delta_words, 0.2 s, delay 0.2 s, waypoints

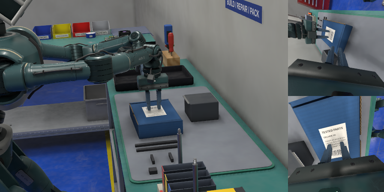R 2 603 1718, 0 100 -1, -99 0 -16, 27. L -29 538 1909, 12 58 -80, -10 81 58, 12. Base. Camera 684, -2 31 95, 100 6 0

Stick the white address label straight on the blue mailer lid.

R left 6 up 5 away 29 L right 0 tipaway 0 B500500500
